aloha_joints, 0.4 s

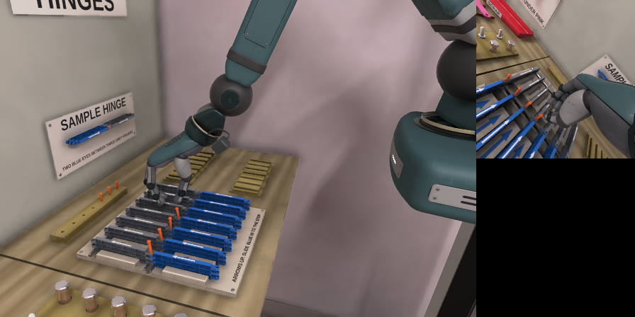R joints -20 37 121 -15 0, 539 195 81, 0 0 -100, 94 35 0, 15, tips 15 32 124, 24 62 125, 7 62 125. Torso joints 635. Base. Camera 215 647 414, 34 -85 -41, -92 -39 4
[-0.356, 0.651, 2.107, -0.266, 0.003, 0.16, 0.015, 0.032, 0.124, 0.024, 0.062, 0.125, 0.007, 0.062, 0.125, 0.635, 0.000, 0.000, 0.000]

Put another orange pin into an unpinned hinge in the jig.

[-0.302, 0.782, 1.794, -0.081, -0.003, 0.16, 0.015, 0.032, 0.124, 0.024, 0.062, 0.125, 0.007, 0.062, 0.125, 0.635, 0.000, 0.000, 0.000]
